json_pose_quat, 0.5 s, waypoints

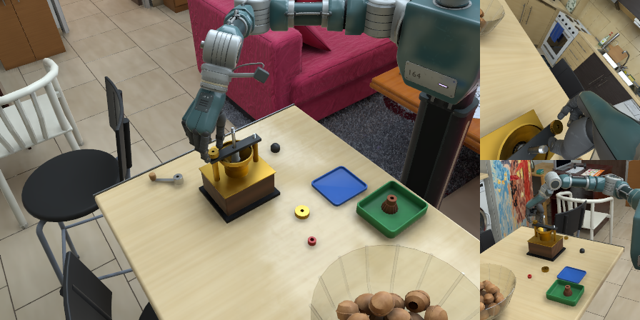R 622 -191 171, -2 -1 -100, 94 34 -2, 21, tips 15 22 124, 15 72 126, 6 44 72, -10 41 64, -22 39 57. Camera 1013 424 796, -45 -59 -67, -76 65 -7
{"arm": {"position": [0.622, -0.191, 0.171], "rotation": [0.004, -0.574, -0.819, 0.010], "gripper": 0.021, "thumb": [0.015, 0.022, 0.124], "index": [0.015, 0.072, 0.126], "middle": [0.006, 0.044, 0.072], "ring": [-0.010, 0.041, 0.064], "little": [-0.022, 0.039, 0.057]}}

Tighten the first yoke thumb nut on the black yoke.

{"arm": {"position": [0.623, -0.189, 0.171], "rotation": [0.004, -0.118, -0.993, 0.001], "gripper": 0.013, "thumb": [0.015, 0.027, 0.124], "index": [0.015, 0.065, 0.125], "middle": [0.006, 0.043, 0.074], "ring": [-0.010, 0.041, 0.066], "little": [-0.021, 0.039, 0.059]}}
